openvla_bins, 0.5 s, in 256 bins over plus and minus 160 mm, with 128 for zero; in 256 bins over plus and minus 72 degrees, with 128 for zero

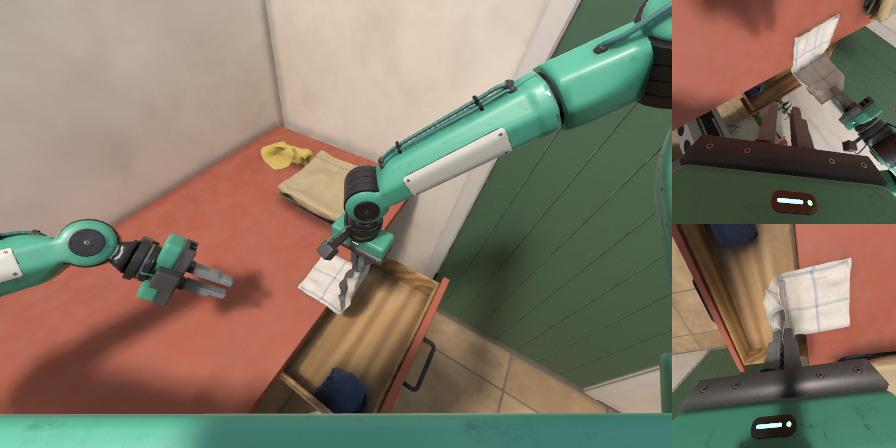R 50 91 588, 1 67 74, -83 -41 38, 2. L -218 120 516, 76 43 49, 55 -83 -12, 18. Base. Head 0 48. Camera 1445, 0 -67 -75

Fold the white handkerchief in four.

105 121 142 118 139 118 0 128 128 128 128 128 128 41 128 128 128 128 128
